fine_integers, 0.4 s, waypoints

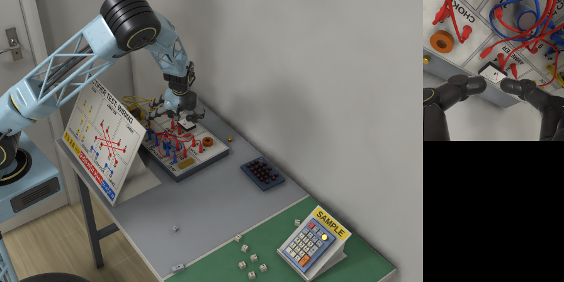R 721 39 126, 21 23 -95, -63 77 5, 18, tips 0 -22 158, 30 125 157, 0 20 160, -30 125 157. Base. Camera -204 -1207 1358, 49 58 -65, 76 -64 1
72118,3894,12584,-9464,26935,2168,1848,0,-2216,15801,3034,12476,15695,0,1962,16018,-3034,12469,15703,0,0,0

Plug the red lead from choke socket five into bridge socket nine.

72721,3029,11544,-7431,26493,4168,1890,0,-2234,15797,3034,12450,15698,0,1974,16012,-3034,12475,15724,0,-4,-7
